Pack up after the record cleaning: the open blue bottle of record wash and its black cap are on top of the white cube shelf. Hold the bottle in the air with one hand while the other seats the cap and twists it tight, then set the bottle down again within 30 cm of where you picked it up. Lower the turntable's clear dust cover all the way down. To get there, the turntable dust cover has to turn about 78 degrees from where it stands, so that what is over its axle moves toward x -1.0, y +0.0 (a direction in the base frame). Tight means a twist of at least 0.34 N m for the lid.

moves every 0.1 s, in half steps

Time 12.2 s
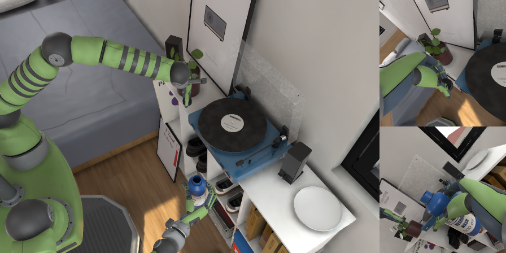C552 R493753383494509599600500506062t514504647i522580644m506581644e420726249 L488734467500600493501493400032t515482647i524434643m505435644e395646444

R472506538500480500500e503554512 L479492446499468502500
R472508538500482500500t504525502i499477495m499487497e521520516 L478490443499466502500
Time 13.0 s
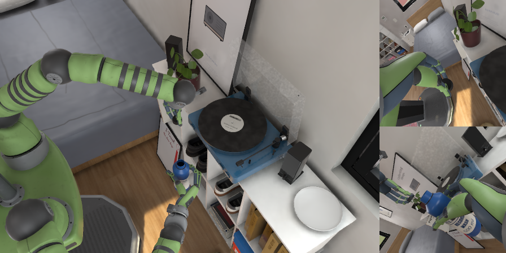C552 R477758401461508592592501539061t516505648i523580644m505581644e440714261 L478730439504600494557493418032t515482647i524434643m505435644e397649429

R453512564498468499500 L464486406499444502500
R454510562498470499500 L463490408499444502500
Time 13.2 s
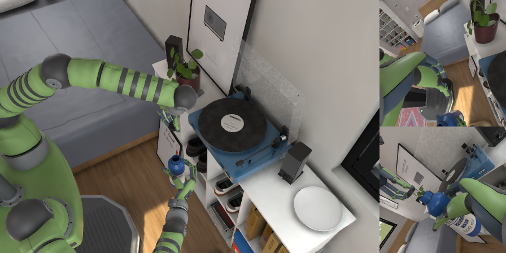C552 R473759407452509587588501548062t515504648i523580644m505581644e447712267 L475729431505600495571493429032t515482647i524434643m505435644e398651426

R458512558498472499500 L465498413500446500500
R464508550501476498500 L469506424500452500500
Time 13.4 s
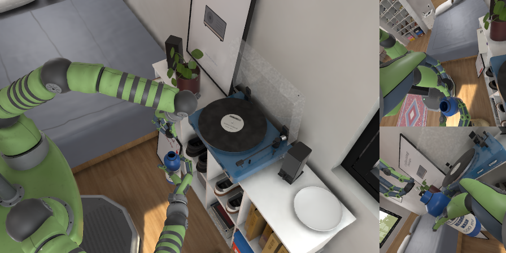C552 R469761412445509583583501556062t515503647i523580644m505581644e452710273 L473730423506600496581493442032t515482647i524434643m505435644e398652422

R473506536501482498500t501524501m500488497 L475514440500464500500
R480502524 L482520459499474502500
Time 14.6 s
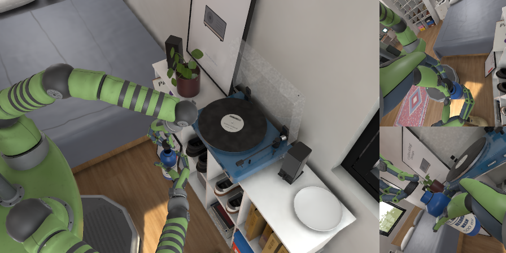C552 R466762416439509579579501561063t514502647i523580644m505581645e457708280 L470734416506600496589493456032t515482647i524434643m505435644e399654419

L493506501497500497500
L491512500493500490500
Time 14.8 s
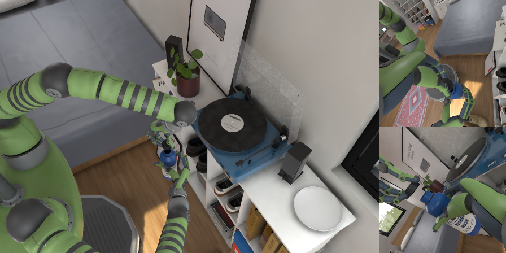C552 R466762416439509579579501561063t514502647i523580644m505581645e457708280 L470735416507600496589492456032t515482647i524434643m505435644e398654419

L488520501489500486500
L487524500487500481500
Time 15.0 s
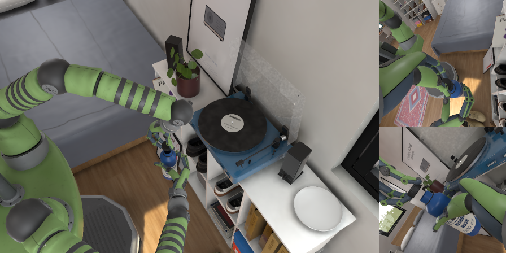C552 R466762416439509579579501561063t514502647i523580644m505581645e457708280 L469737415512599492589486456032t515482647i524434643m505435644e397651420

L485524500485500480500
L487518499489500486500
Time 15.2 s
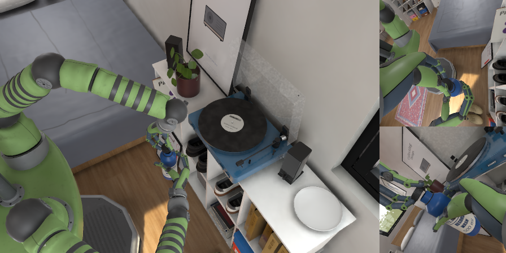C552 R466762416439509579579501561063t514502647i523580644m505581645e457708280 L469740415518598487588478457032t515482647i524434643m505435644e394647422

Rt504524502i498477495 L492512498493500492500
L498506499497500497500
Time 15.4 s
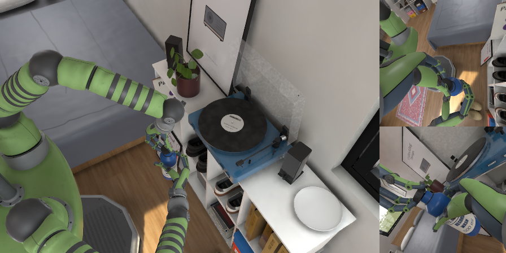C552 R466762416439509579579501561063t514502647i522580644m505581645e457708280 L468741415520597486587476458032t515482647i524434643m505435644e392645423

L503502497
L505500498
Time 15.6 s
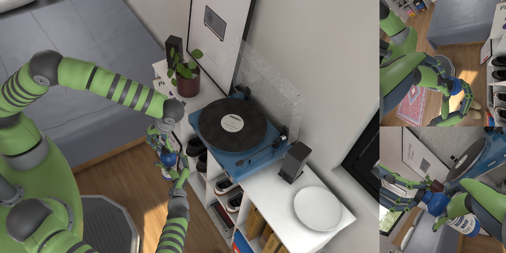C552 R466762416439509579579501561063t515502647i522580644m505581645e457708280 L469741414521597485587475458032t515482647i524434643m505435644e392645423

L505500498
L505502498504500506500m501511496
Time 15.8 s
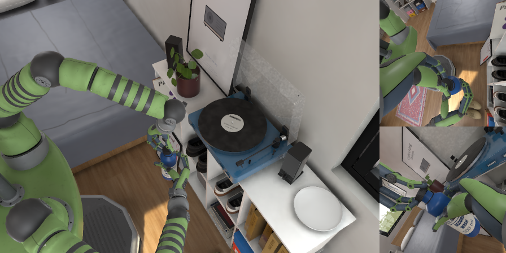C552 R466762416439509579579501561063t515502647i522580644m505581645e457708280 L470741414520597486587475458032t515482647i524434643m505435644e393646423

L503506497506500511500
L503508497510500518500
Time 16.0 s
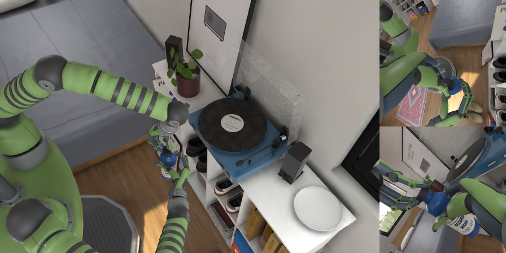C552 R466762416439509579579501561063t515502647i522580644m505581645e457708280 L470742414516598488588480457032t515482647i524434643m506435644e395648422

L501510498509500519500
L498508499508500517500
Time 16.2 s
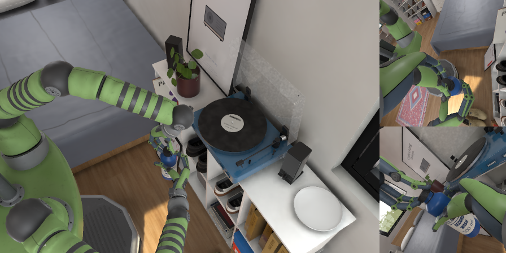C552 R466762416439509579579501561063t515502647i522580644m505581645e457708280 L470743414510599491589487457031t515481647i524435643m506436644e398653420

L496506500506500511500
L495504502t506460497i495528489m500514495
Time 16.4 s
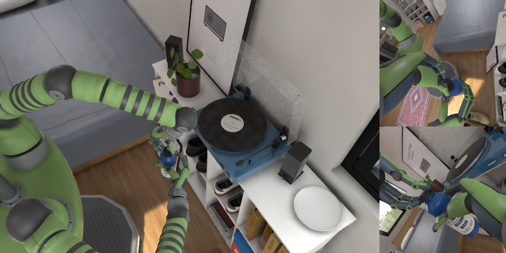C552 R465762416439509579579501561063t514502647i522580644m505581645e457708280 L470743414507599492589491456031t515481647i524435643m506436644e400656419

hold
hold
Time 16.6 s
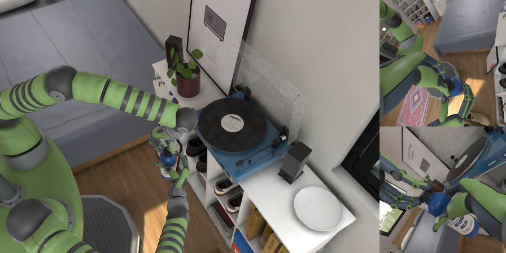C552 R465762416439509579579501561063t514502647i522580644m505581645e457709280 L470743414506600493589491456031t516482647i524436643m506437644e400656419

Lt504469499i497521493m500509497
Lt501489500i499507498m500503499
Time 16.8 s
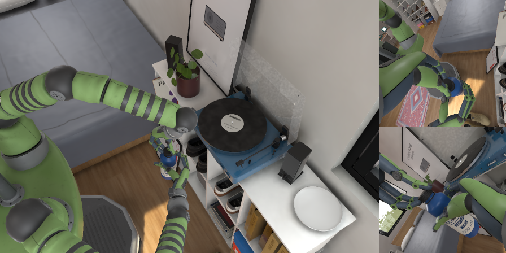C552 R466762416439509579579501561063t514502647i522580644m505581645e457709280 L470743414506600492589491456031t516482647i524436644m506437644e400656419

Rt502524502i499478495 Lt499500500i500499500m500499500
Lt500501500i500499500m500498500
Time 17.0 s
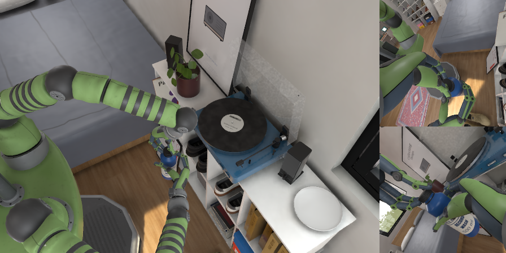C552 R466762416439509579579501561063t513503647i522580644m505581645e457708280 L470743414506600493589491456034t515484647i524434644m506436644e400656419

Lt500501500i500498499m500497500
Lt500501500i500498499m500497500
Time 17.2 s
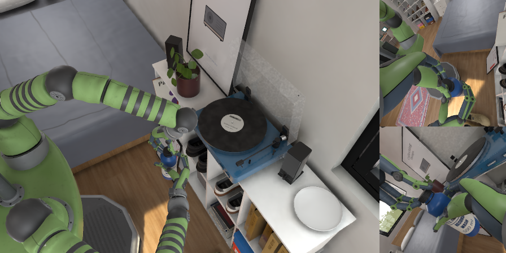C552 R466762416439509579579501561063t513503647i522580644m505581645e457708280 L470743414506600493590491456037t515485647i524433643m506435644e400656419

Lt500502500i500496500m500495500
Lt500502500i500497500m500497500
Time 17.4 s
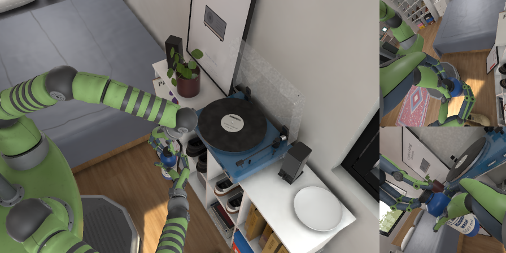C552 R466762416439509579579501561063t513503647i522580644m505581645e457708280 L470744414506600493590491456041t515487647i524431643m506432644e400656419

Lt501502500i500499500
L497500501504500502500t500501500m500498500
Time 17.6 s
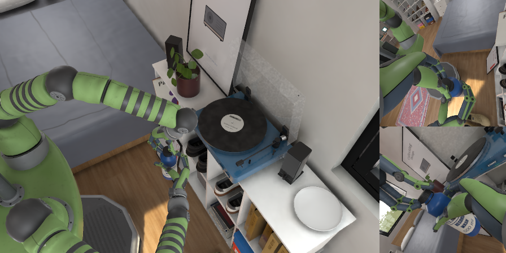C552 R466762416439509579579501561063t513503647i522580644m505581645e457708280 L470744414506600493590492456042t515488647i524430643m506431644e400657419

L499500502505500504500i499501500m500499500
L501502503506500505500t500499500
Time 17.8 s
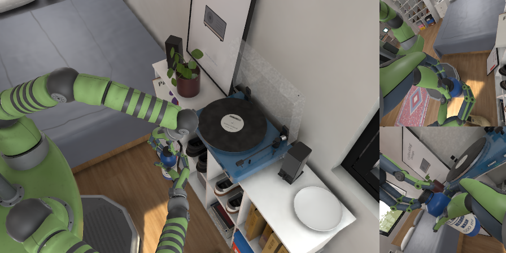C552 R466762416439509579579501561063t513503647i522580644m505581645e457708280 L470744414504600495590494456043t515488647i524431643m506430644e401658418

L500502504507500503500t500498500i499502501m500504500
L499502502505500503500t500496500i500504500m500506499
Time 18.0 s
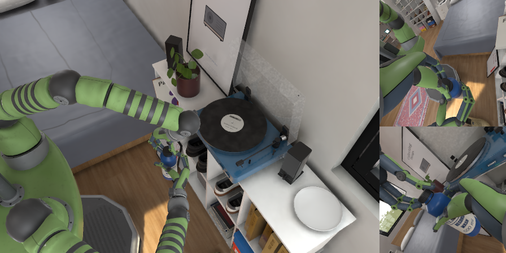C552 R466762416439509579579501561063t514503647i522580644m505581645e457708280 L470744415503600497590496456041t515487646i523431644m506432644e402660418

Lt500501500i500505500m500506499
Lt500499500i500501500m500501499
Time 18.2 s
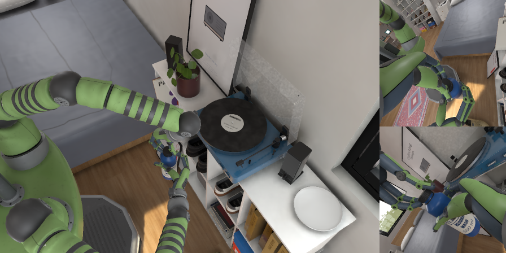C552 R466762416439509579579501561063t514503647i522580644m505581645e457708280 L470744415503600498590497456040t515489646i523434644m506434644e402660417

Lt501484501i499508497m500504498
Lt502467501i498516495m499508497
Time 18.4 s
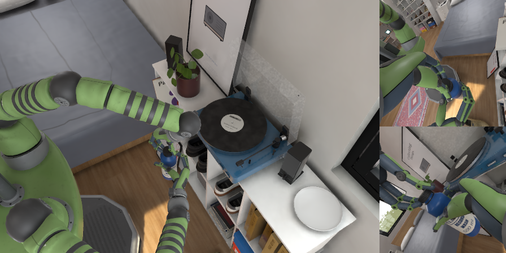C552 R466762416439509579579501561063t513503647i522580644m505581645e457708280 L470744415503600498590497456037t515486646i523434643m506434644e402660417

Lt502457498i497523491m499513495
L497500503500506500500
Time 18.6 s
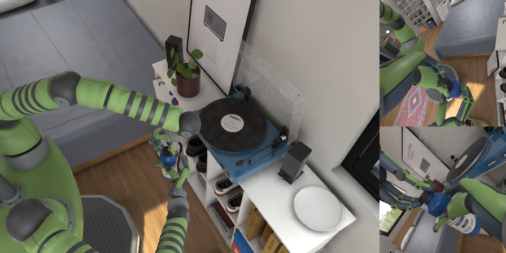C552 R466762416439509579579501561063t513503647i522580644m505581645e457708280 L470744415503600498590496456034t513482648i523433644m505433644e402660417

Rt504524502i499478496m501489497 L497500503500514500500t504461496i497525490m500515494
L496500500500532500500
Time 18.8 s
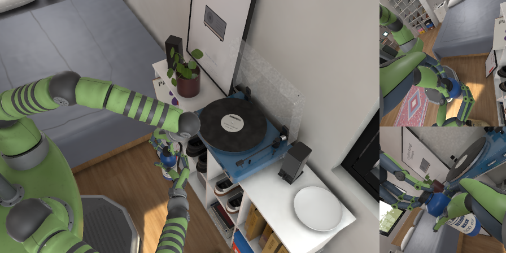C552 R466762416439509579579501561063t514503647i522580644m505582645e457708280 L470744415503600497587496451033t512482647i524434644m506433644e402660417

L496500500498552499500t506462497
L496500500497574501500e476470491
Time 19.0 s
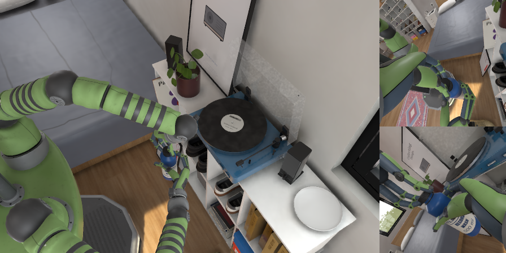C552 R466762416439509579579501561063t514503647i522580645m505582645e457708280 L470744415502600496578496437033t513482647i524434644m506433644e400658416

L496500500497588501500
L496502500497594501500
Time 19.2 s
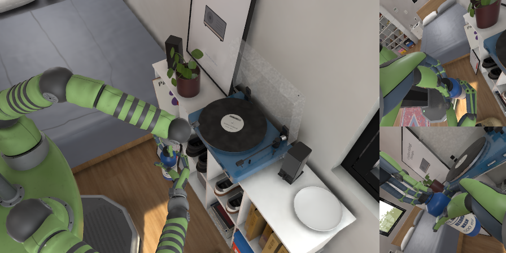C552 R466762416439509579579501561063t514503647i522580645m505582645e457708280 L470744414500600495557495418033t513482647i524434644m506433644e398654415

L494500499497596501500
L494500499497596501500
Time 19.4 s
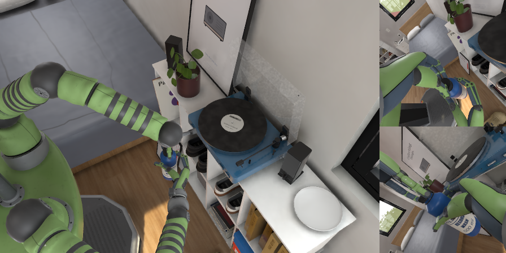C552 R466762416439509579579501561063t514503647i522580645m505582645e457708280 L470744414498600494531495405033t513482647i524434644m506433644e394650415

L496502500497598501500t507462497i496525490
L496502500497598501500
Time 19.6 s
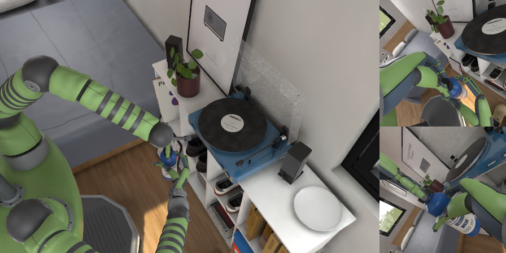C552 R466762416439509579579501561063t514503647i522580645m505582645e457708280 L470744414496600494501494400033t514482647i524433644m506433644e390644416

L496502500497596501500
L495502502496596498500e464454550
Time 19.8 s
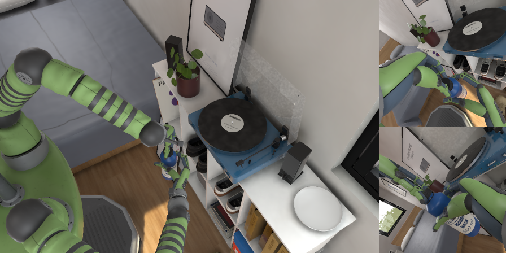C552 R466762416439509579579501561063t514503647i522580645m505582645e457708280 L470744414494600495472493404034t515482647i524433644m506434644e386640419

R497494501501500498500 L495502502496596500500
L495502502496598500500
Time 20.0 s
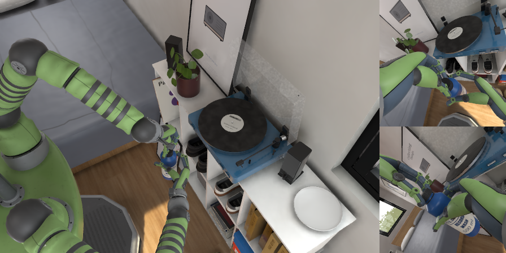C552 R466762416439509579579501561063t514503647i522580645m505582645e457708280 L469744415492600495445492417034t515482647i524433644m506434644e383636424

L496500500496598500500
L496502500496596500500
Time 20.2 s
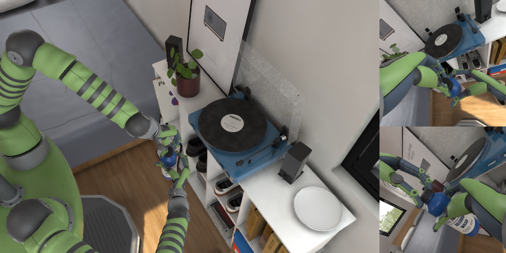C552 R466762416439509579579501561063t514503647i522580645m505582645e457709280 L469744415491600497422491438034t515482647i524433644m506434644e380633430

L495502502496596500500
L495502502496596500500
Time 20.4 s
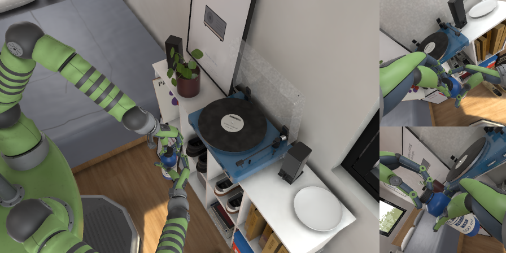C552 R466762416439509579579500561063t513503647i522580645m505582645e457709280 L469744415490599499408490463034t515482647i524433644m506434644e378631437

L495502502496596500500
L496502500496594500500
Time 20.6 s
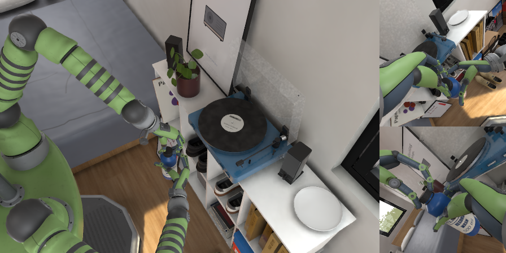C552 R466762416439509579579500561063t513503647i522580645m506582645e457709280 L469745415489599501401489492034t515482647i524433644m506434644e378631445

R497496501 L496504500496590500500
Rt506524502m500488497 L496504500495588502500
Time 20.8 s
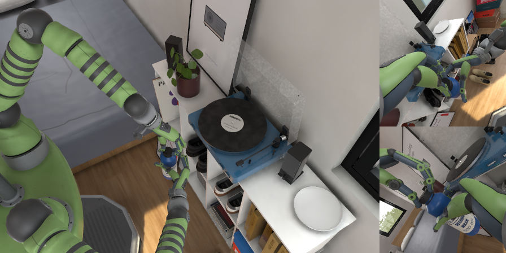C552 R466762416439508579579500561063t513503646i522580645m506582645e457709280 L469745415490599504403489520034t515482647i524433644m506434644e379633456

L496502500495588502500
L497502501495590502500
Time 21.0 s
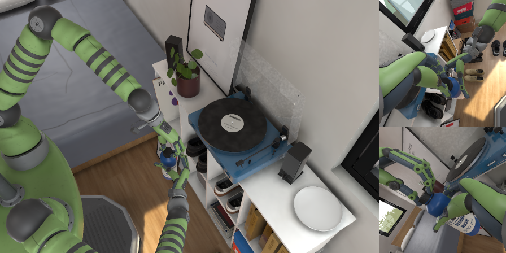C552 R466762416439508579579500561064t513502646i522580645m506582645e457709280 L469745415490599506412489545034t515482647i524433644m506434644e382638468

L497502501493590501500e543616636
L497500501493592501500
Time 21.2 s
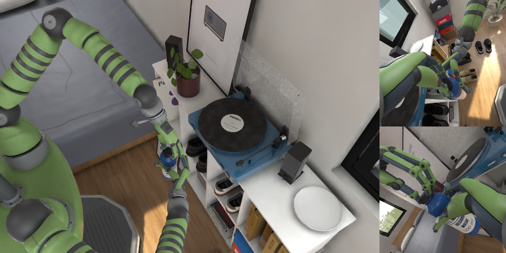C552 R466762415439508579579500561064t513502646i522580645m505582645e457709279 L469745415492599507428489568034t515482647i524433644m506434644e385647480

L497500503493594501500
L497500501495596502500
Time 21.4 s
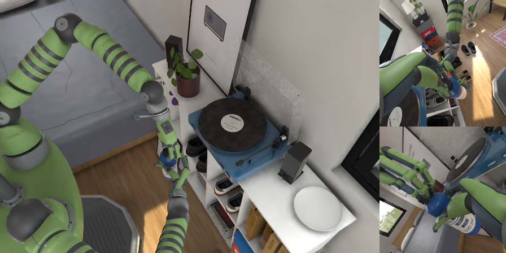C552 R466762416439508579579500561064t514502646i522580645m505582645e457709279 L469745416494599508450490586034t515482647i524433644m506434644e389658489

L497502501495598502500
L496502500495598502500
